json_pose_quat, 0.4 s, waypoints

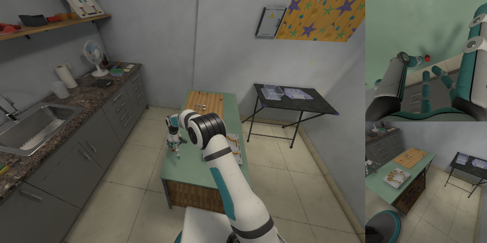R 583 378 902, 0 0 -100, -18 98 0, 26, tips 0 -21 146, 113 -37 129, 12 17 146, -12 17 146, -110 -36 131. Base. Head 11 44. Camera 23 206 1713, 70 14 -70, 20 -98 0
{"arm": {"position": [0.583, 0.378, 0.902], "rotation": [0.001, -0.090, 0.996, 0.001], "gripper": 0.026, "thumb": [0.000, -0.021, 0.146], "index": [0.113, -0.037, 0.129], "middle": [0.012, 0.017, 0.146], "ring": [-0.012, 0.017, 0.146], "little": [-0.110, -0.036, 0.131]}, "base": [0.000, 0.000, 0.000], "head": [0.198, 0.771]}

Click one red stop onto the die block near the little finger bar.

{"arm": {"position": [0.585, 0.391, 0.902], "rotation": [-0.001, -0.365, 0.931, 0.000], "gripper": 0.028, "thumb": [0.000, -0.022, 0.147], "index": [0.110, -0.036, 0.132], "middle": [0.013, 0.018, 0.147], "ring": [-0.013, 0.018, 0.147], "little": [-0.111, -0.036, 0.130]}}
